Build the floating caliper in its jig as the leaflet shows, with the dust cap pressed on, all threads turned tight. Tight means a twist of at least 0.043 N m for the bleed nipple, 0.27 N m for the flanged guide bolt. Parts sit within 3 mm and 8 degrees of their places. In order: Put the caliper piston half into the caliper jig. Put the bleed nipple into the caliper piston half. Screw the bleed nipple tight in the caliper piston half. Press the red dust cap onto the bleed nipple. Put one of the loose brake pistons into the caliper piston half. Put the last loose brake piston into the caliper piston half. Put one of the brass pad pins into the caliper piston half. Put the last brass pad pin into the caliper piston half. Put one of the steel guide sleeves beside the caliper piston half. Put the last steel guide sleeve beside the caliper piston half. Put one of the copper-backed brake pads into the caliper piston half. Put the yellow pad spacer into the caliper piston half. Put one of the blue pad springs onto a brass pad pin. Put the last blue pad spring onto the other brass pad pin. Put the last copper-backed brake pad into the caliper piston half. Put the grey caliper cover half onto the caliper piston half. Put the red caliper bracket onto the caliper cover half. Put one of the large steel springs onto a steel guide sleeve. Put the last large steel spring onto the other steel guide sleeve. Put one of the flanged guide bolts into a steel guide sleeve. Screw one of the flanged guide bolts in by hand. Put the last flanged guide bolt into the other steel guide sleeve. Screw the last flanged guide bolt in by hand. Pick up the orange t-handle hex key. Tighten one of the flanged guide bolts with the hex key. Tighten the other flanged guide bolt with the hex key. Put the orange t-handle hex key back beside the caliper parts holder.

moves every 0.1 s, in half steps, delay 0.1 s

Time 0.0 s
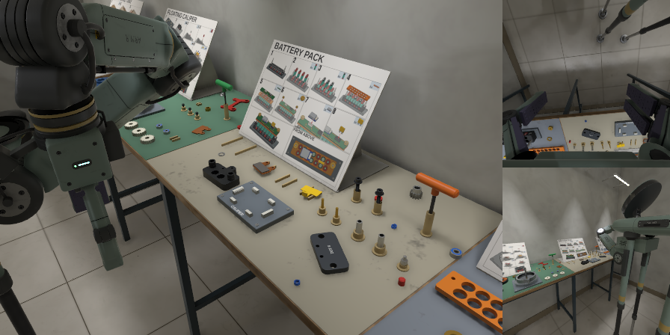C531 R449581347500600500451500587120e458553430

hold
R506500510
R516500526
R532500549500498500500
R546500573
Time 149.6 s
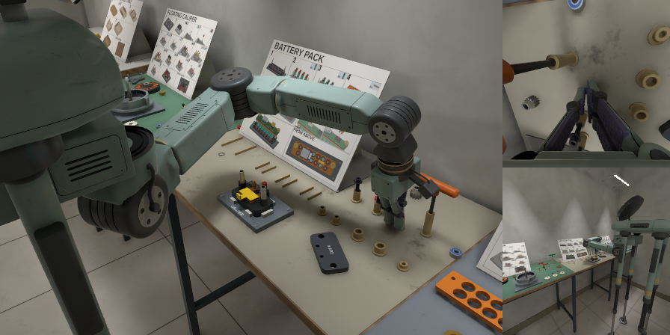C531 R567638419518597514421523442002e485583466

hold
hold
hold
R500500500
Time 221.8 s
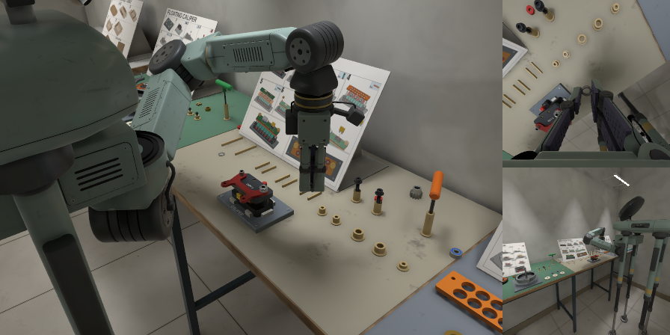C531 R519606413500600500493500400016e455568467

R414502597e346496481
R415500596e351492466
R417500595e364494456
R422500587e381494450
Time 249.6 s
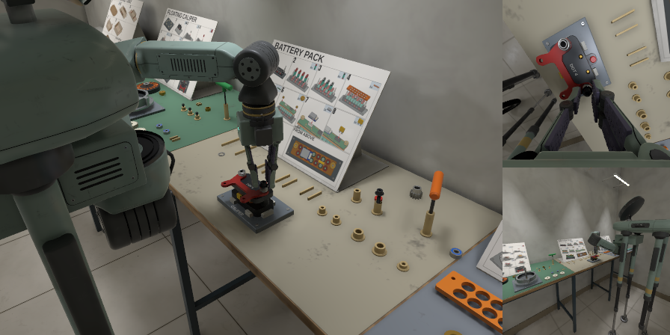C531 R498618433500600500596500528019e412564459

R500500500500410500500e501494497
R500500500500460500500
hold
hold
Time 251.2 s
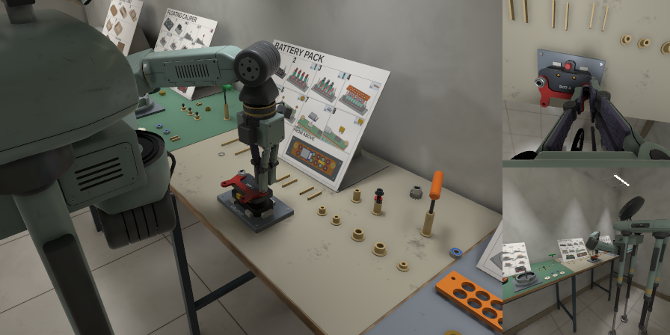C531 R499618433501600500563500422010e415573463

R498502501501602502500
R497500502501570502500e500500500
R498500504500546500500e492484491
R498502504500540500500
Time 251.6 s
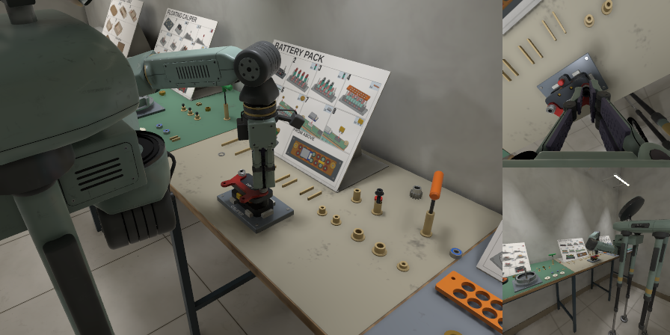C531 R499618433501600500503500400010e416574464

R498502504501540502500
R498502504501538502500e504504502
R498502504501558502500e499494498
R498502504501592502500e498490497
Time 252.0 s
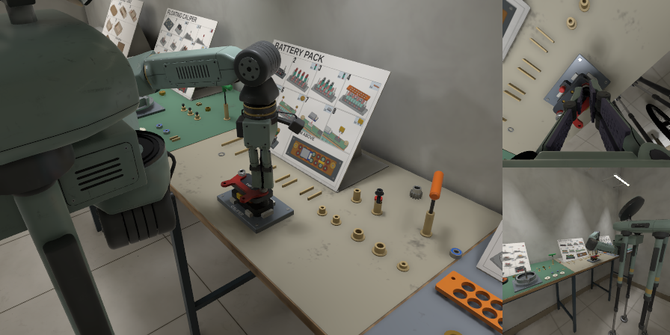C531 R499618433501600499472500404010e415575464

R498502504501612502500e500498500
R498502504501620502500e501502502
R499502503503600501500e501502502
R499502503503568501500e498490497
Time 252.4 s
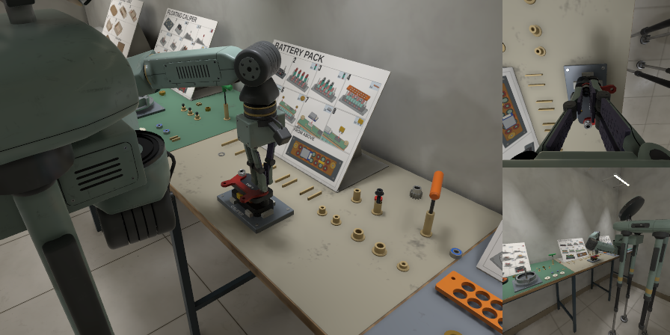C531 R499618432500600499411500454010e415574464

R498502504500546500500e495494496
R498502504500540500500
R499502503501540502500e503508505
R500502504503540501500e501490497
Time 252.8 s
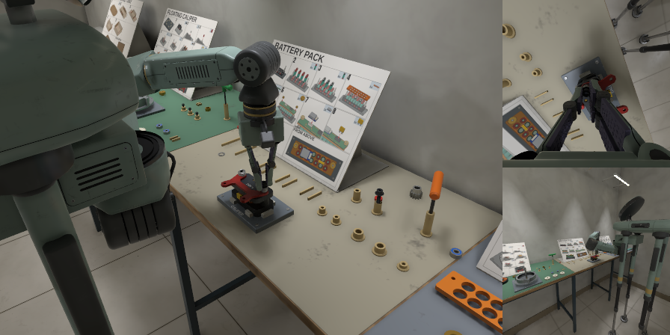C531 R499618432500600499401500489010e415575464

R499502503503558501500e497496499
R499502503502590499500e499500498
R499502503500614500500e499498498
R499502503500618500500e500502500
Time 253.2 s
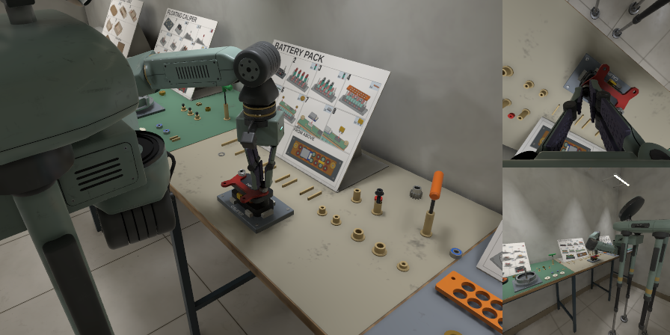C531 R499618432500600500409501542010e415574464

R501502502502618499500e503502501
R501502502502622499500e499496498
R501502502502620499500e505512504
R500502500500618500500
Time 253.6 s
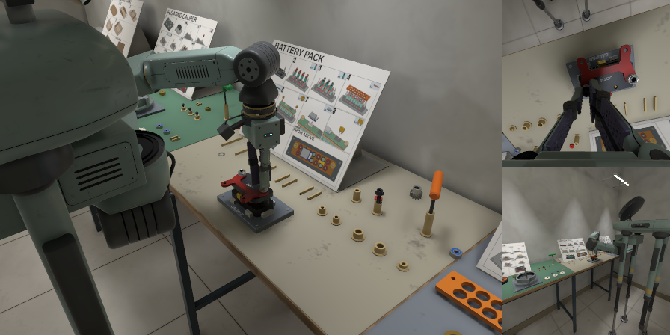C531 R498618432500600500475500597010e415574464

R500502500500588500500
R500502500500542500500
hold
hold
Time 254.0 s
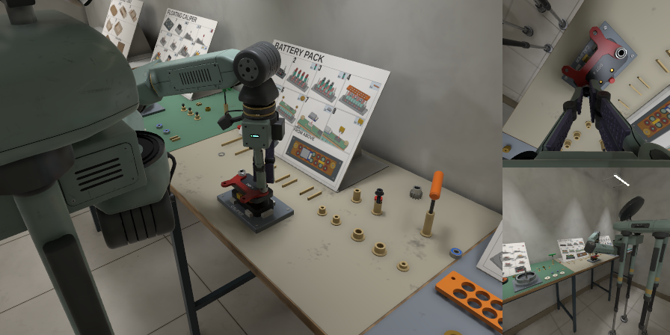C531 R498618433500600500525500597010e418582467

R500502500500500500510
R500502500500500500508
hold
hold
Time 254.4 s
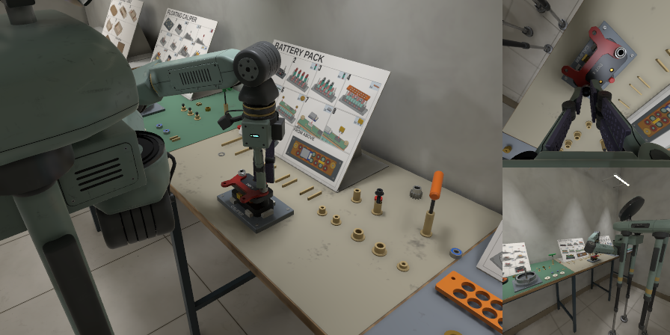C531 R498618433500600500526500597016e418582467

R500500500500488500500e495488496
R502498499500446500500
R502500499500404500500e478442478
R500500500500386500500
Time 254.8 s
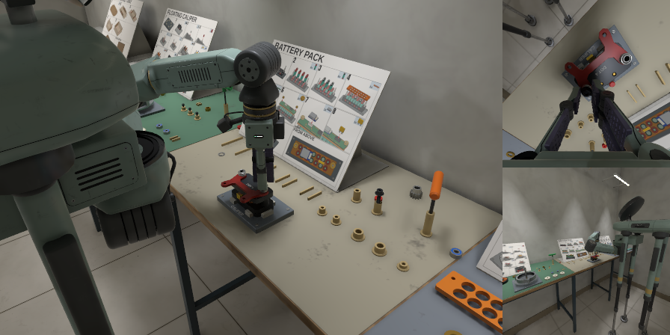C531 R499618432500600500500500600019e417579466

R500500500500382500500
R501500502500382500500
R501498502500380500500e489462481
R501498502500382500500e495492496
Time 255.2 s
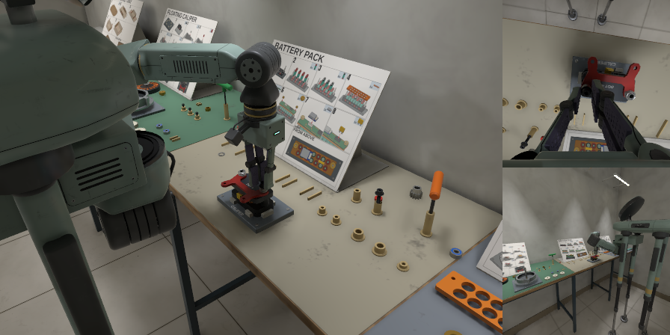C531 R499618433500600500423500564019e413565460

R501500502500384500500e497500499
R500502500500384500500e495494496
R500500500500384500500e497500499
R500500500500380500500e500508504
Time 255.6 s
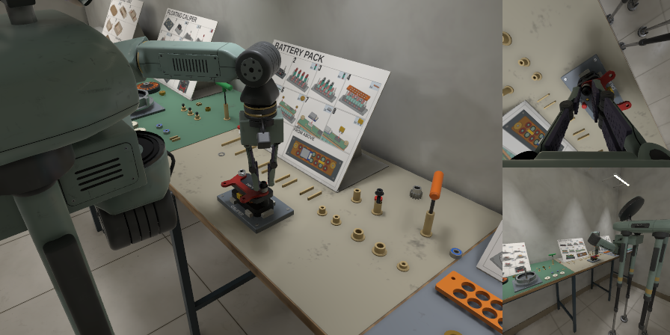C531 R499618433500600500401500484019e412563459

R500500500500382500500e499506503
R498500501500384500500e496496498
R498500501500384500500e497500499
R498500501500384500500e500502500
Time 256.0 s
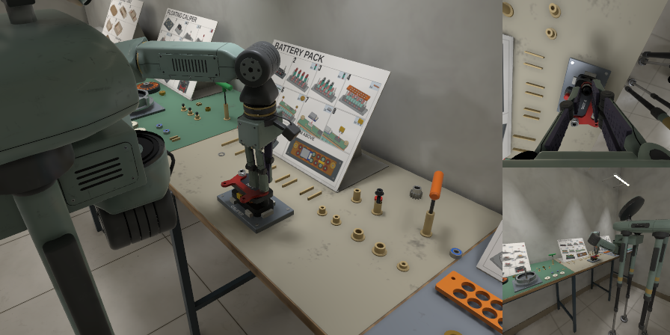C531 R498618433500600500450500414019e412564459

R500500500500384500500e501504502
R500500500500382500500e499498498
R500500500500382500500e500502500
R497500499500380500500e500504500
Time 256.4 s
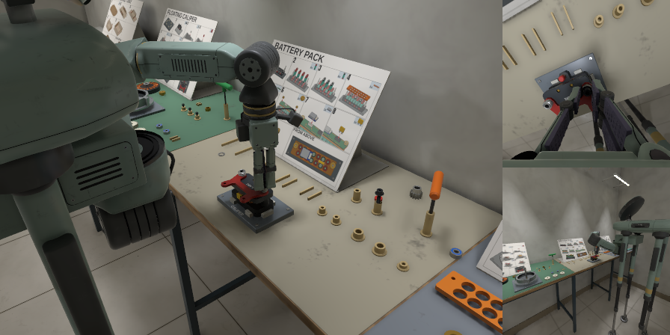C531 R498618433500600500532500405019e412564459

R499500498500382500500e498494497
R500500500500382500500e501494497
R500500500500380500500e502506503
R500500500500384500500e502508503
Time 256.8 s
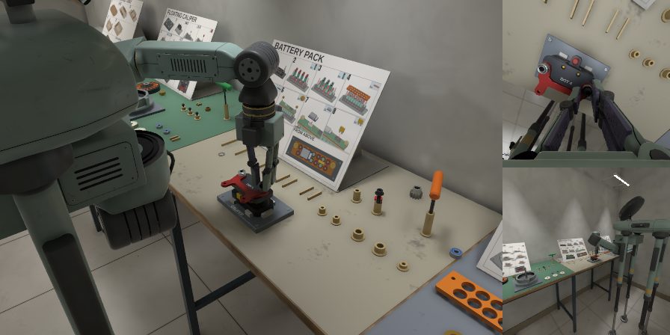C531 R498618433500600500593500464019e412563458

R499500498500382500500e501494497
R499500498500380500500e501494497
R499500498498394501481
R500502500498434501500
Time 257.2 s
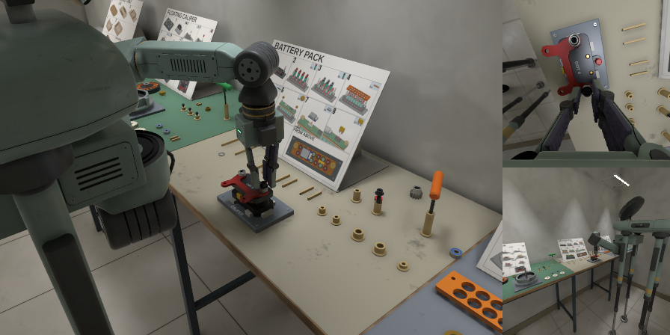C531 R498618433500600500588500548018e412563458

R500500500500478500500e500492496
R500500500
hold
hold
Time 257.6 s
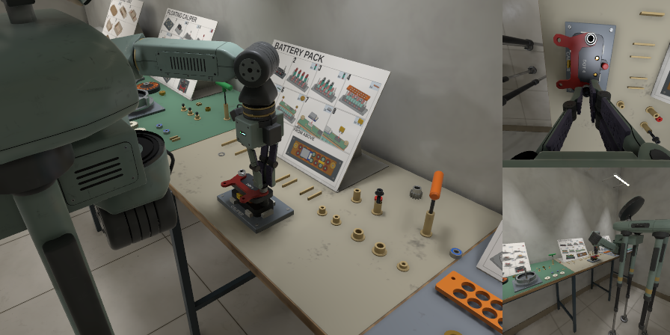C531 R498618433500600500577500563011e411561457

R500500500500512500500
R500500500500552500500
R500500500500594500500
R501500502500612500500
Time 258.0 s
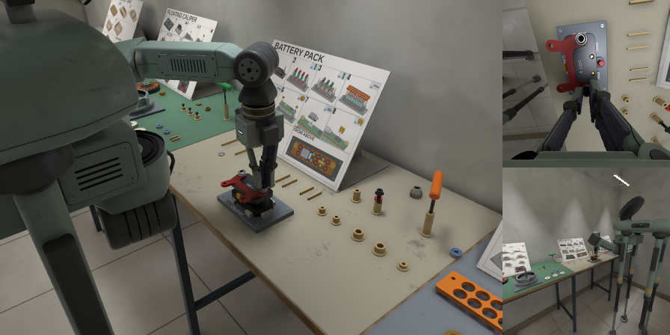C531 R498618433500600500591500541010e412563458

R501502502500616500500
R501502502500618500500e512536516
R501502502500616500500e503502501
R500502500500618500500e498492497
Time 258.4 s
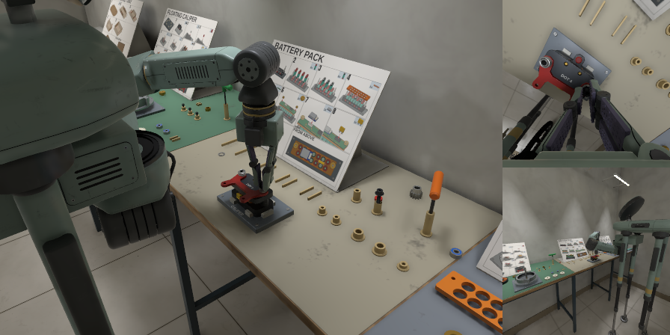C531 R498618433500600500591499458010e415575464

R498502501500620500500e500502500
R498502501500618500500e500502500
R499502503503610501500e502496499
R499502503503582501500e498490497
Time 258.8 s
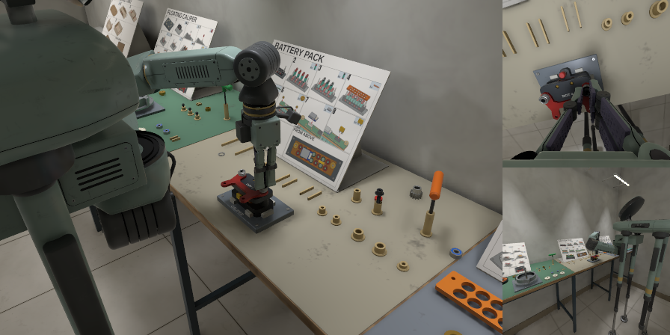C531 R499618433500600499526499403010e415574464

R499502503500554500500
R498502501500542500500
R498502501500538500500e500502500
R498502501501538502500e496480493
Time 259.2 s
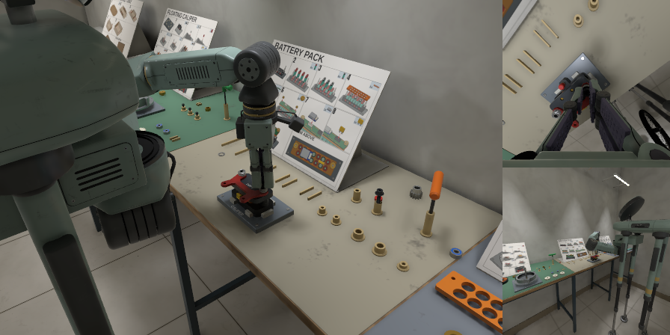C531 R499618433501600500484500401010e415575464

R499502503501546502500
R499502503501574502500e500498500
R499502503500602500500e499498498
R498502501500614500500e500502500
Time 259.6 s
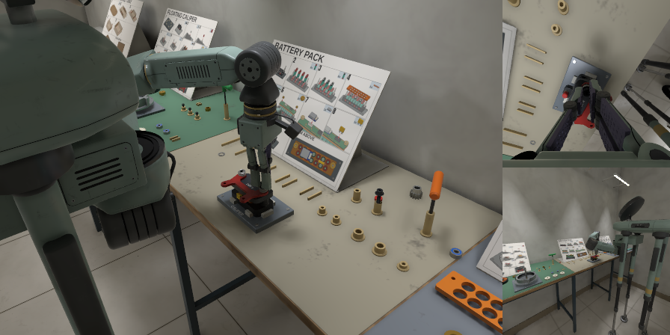C531 R499618433500600500442500419010e415574464

R498502501502616499500e499498498
R498502501502618499500e498494497
R498502501501616502500e501500502
R498502501501616502500e503500501
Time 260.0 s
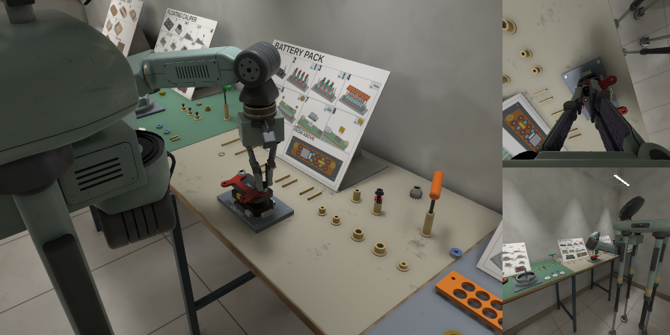C531 R499618432501600500400501491010e415574464

R498502501500618500500e501496497
R498502501500616500500e500500500
R498502501502618499500e500502500
R498502501502616499500e498496497
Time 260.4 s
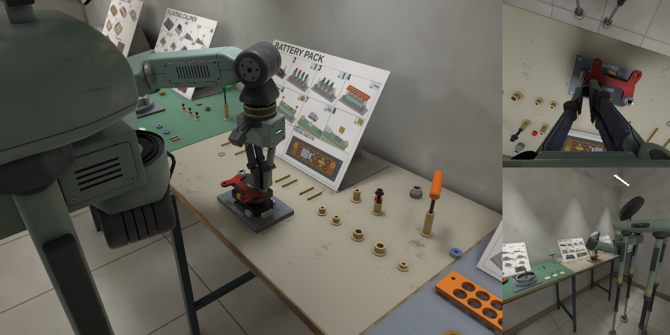C531 R499618432500600499429500570010e415574464

R498502501500618500500e505512504
R499502503501618502500
R499502503500608500500
R499502503500564500500
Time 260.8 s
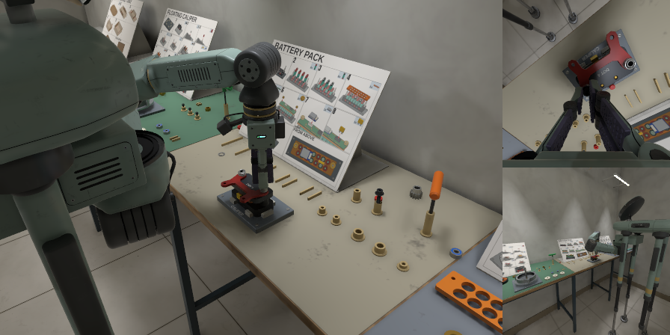C531 R498618432500600500507500600010e417578465

Re501506502
hold
hold
R500500500500500500500
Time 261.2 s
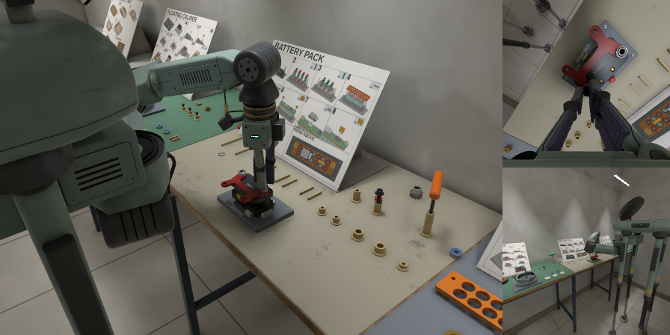C531 R498618432500600499526501597010e418582467

hold
hold
hold
R500500500500500500510
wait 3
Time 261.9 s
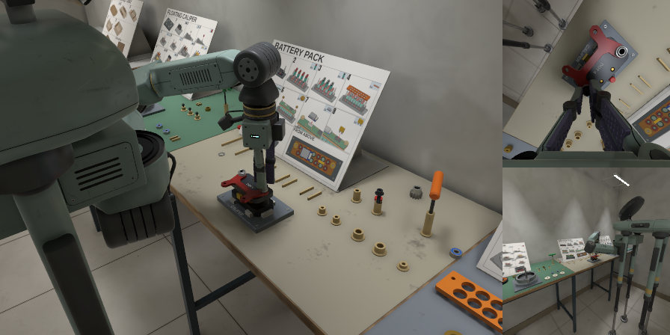C531 R498618432500600499526501597013e419582467

hold
hold
R500484500500498500500
R503466501500496500506
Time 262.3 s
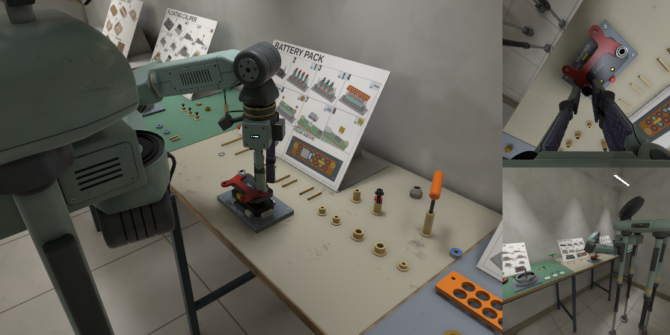C531 R498618432500600499526501597020e419582467

R519454500502482499500
R538456501501466502500
R566470500500444500500
R587490501500424500500e565426491
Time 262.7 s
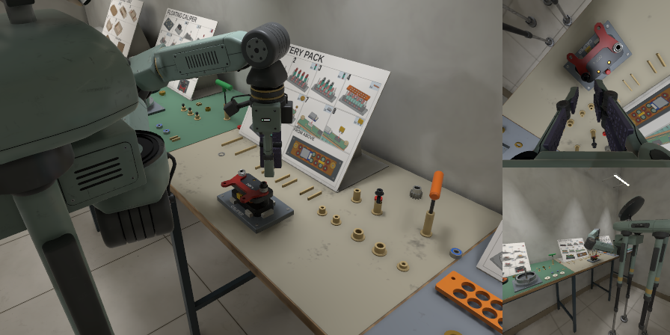C531 R504609432500600500508500600026e423574466

R603500501500410500500
R610500501500404500500e597456495
R612500500501402497500e607490503
R612502500501400497500e605498500
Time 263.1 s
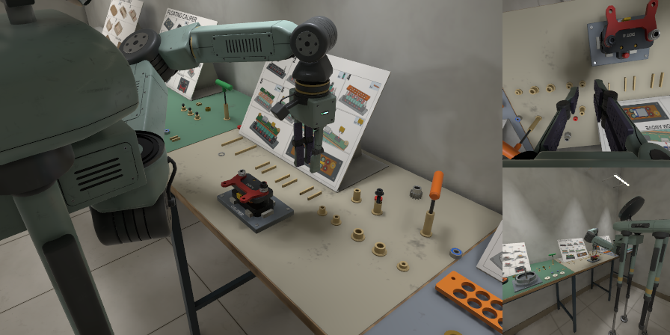C531 R526608432499600500445500584026e440561465

R612502500501400497500e607508496
R609502499502404499500e601500485
R605508500502408499500e595502482
R589516500502422499500e581516486
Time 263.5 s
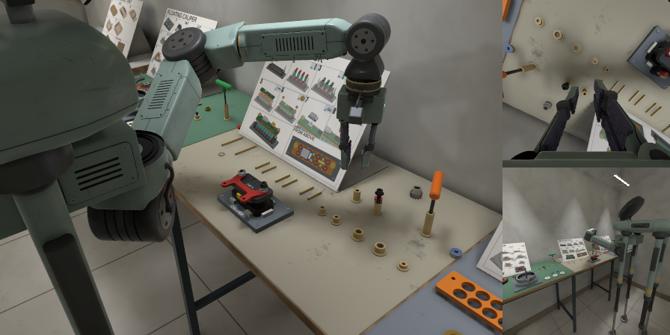C531 R550609432499600500404499526026e463561463

R559536501501446497500e553528496
R535552500501468497500
R514548501501486497500
R504532500
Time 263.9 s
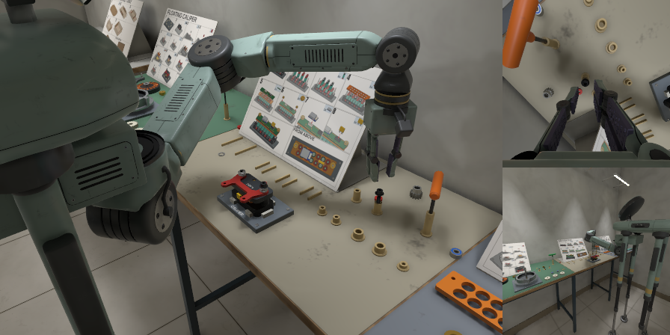C531 R561616432500600500400500491026e476565461

R500516500
R500506500500500500500
hold
hold
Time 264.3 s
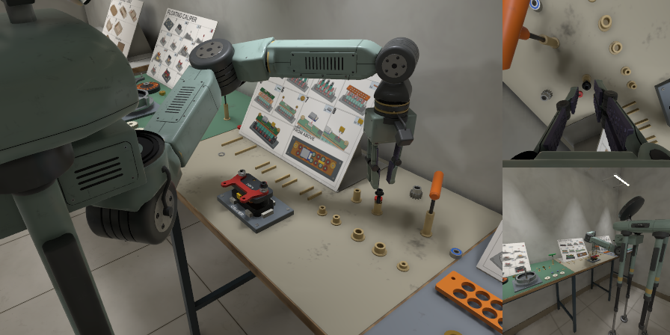C531 R561620432500600500400500491026e476567462

R499514503
R499528503
R500530500
R502524499
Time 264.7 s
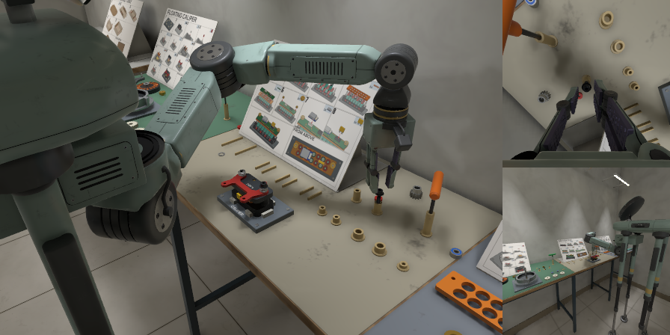C531 R561623432500600500400500491026e476568462

R500514500
hold
R500500500
R500500500500500500474
R500500500
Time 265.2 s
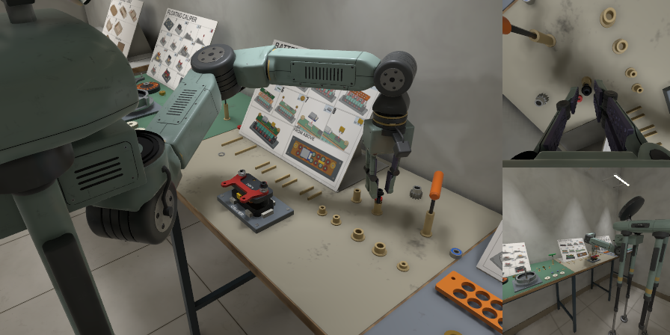C531 R561626432500600500400500491026e476570463

hold
hold
hold
hold
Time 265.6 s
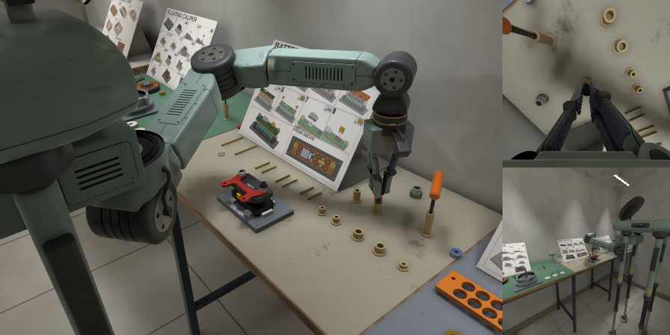C531 R561626432500600500400500491010e476570463

hold
hold
hold
hold
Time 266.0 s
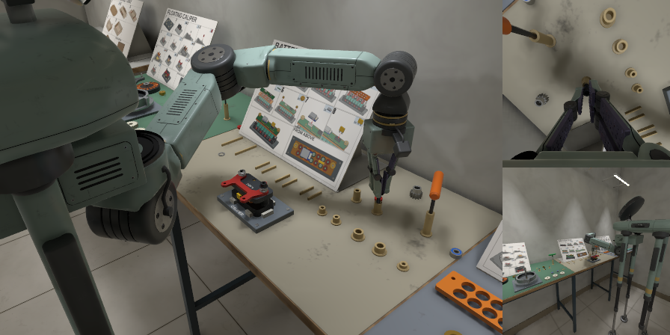C531 R561626432500600500400500491009e476570463

R500482500
R500458500
R498430501500498500500
R494408501500490500500
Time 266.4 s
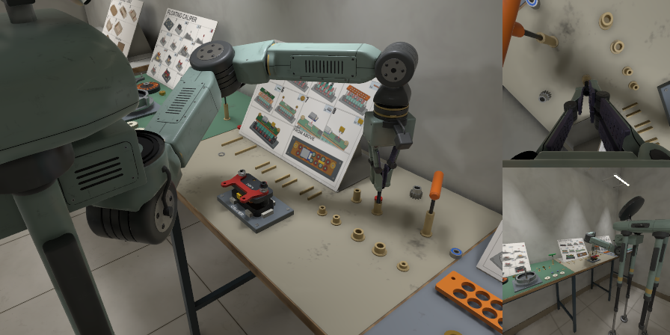C531 R561620432500600500400500491009e476568462

R481394504500470500500
R465398507500448500500e472454489
R448426511500424500500e455470499
R438460514501406502500e442478505
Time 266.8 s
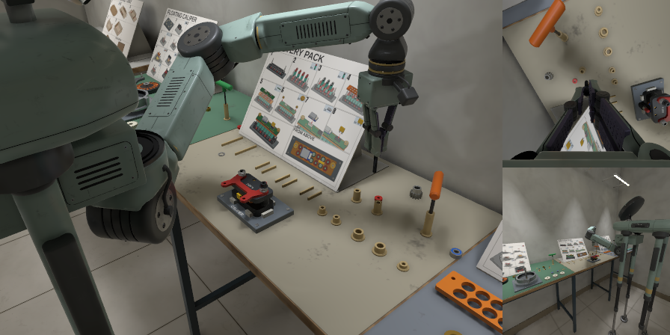C531 R556599433501600500407501464009e472558460

R433484517499398503500e436494511
R431496518498396501500e435498512
R433502517498398501500e435504512
R432500515500396500500e432502508
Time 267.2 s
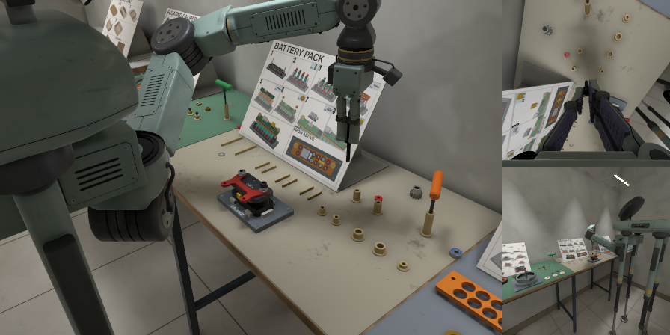C531 R542595437501600500457500410009e459556461

R434500514498398501500e436506506
R434500514498398501500e430492496
R435500516499400503500e433500498
R434500514499398503500e431494490
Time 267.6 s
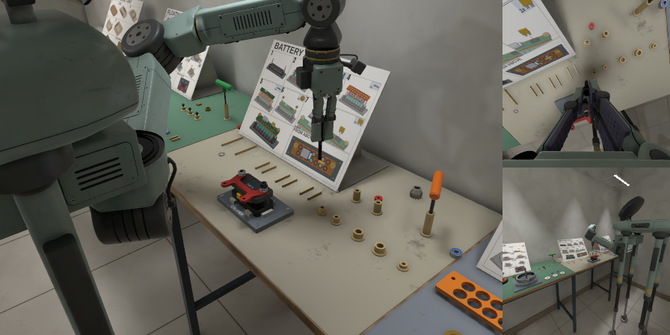C531 R527595440501600500531500405009e444556462

R435500516500398500500e430498489
R432500515500396500500e427498484
R432500515498398501500e431504486
R435500516499400503500e436510487
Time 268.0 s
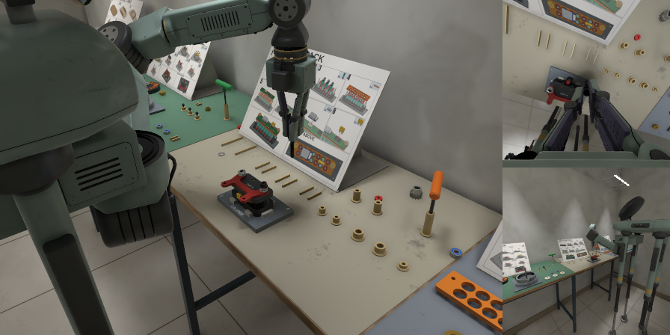C531 R513595444501600500588499452009e428555460

R435500516499398503500e439516488
R435500516498398501500e440520485
R435500516500398500500e436516480
R435500516501400502500e435504469
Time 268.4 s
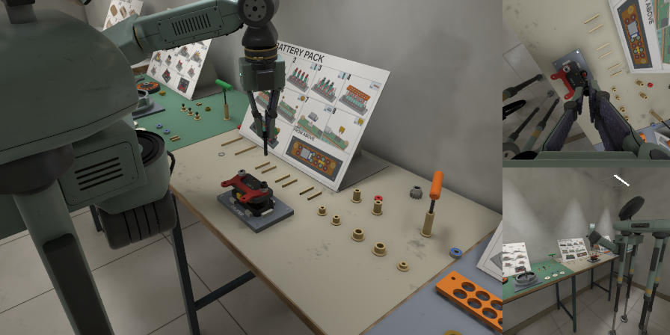C531 R499595447501600500597499526009e414559457

R440502513499410503500e443500467
R451506511498422501500e448496464
R463524508500440500500e455498469
R474542507500460500500
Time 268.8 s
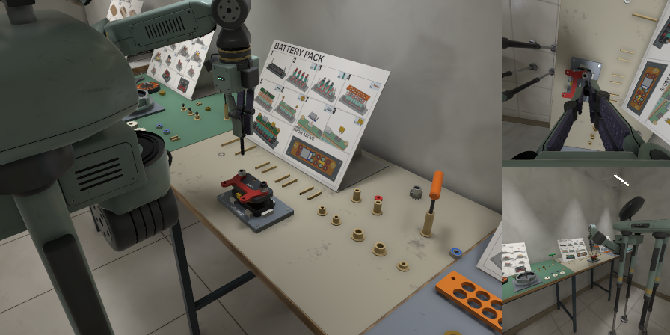C531 R487597450500600500563500578009e400559450

R486544504500480500500
R496534500
R500516500
R500506500500500500500
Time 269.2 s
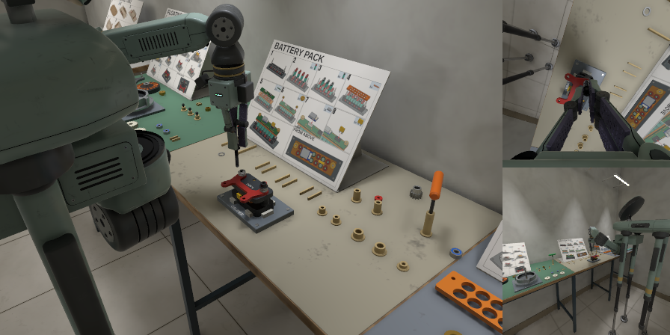C531 R484605451500600500552500586009e395561447

hold
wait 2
R503500498
R505500497
R505500497
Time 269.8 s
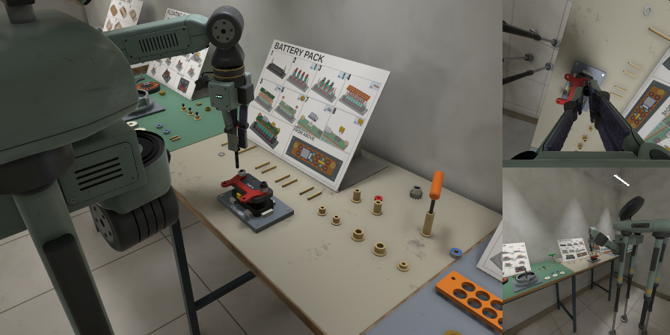C531 R484605451500600500551500586009e395561448

R505500497502500499500
R505502497
R505502497
R505502497
